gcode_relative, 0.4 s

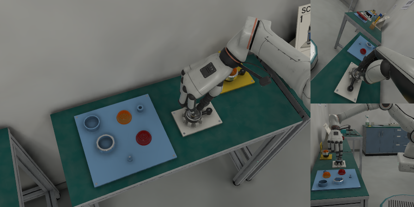R 643 216 72, 0 0 -100, -35 94 0, 0, tips 21 56 177, 34 77 178, 9 76 178, -14 57 94, -31 55 84. Camera 147 393 880, 53 -4 -84, -2 -100 4

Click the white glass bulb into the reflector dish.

G91 G1 X-0.1 Y0.5 Z-13.4 A0.0 B0.0 C0.0 S0.1
M100 (thumb) 1.2 4.9 -1.8
M100 (index) 0.0 -1.5 0.1
M100 (middle) -0.1 -1.2 -1.3
M100 (ring) 0.0 -0.2 -2.3
M100 (little) 0.7 1.1 -2.0
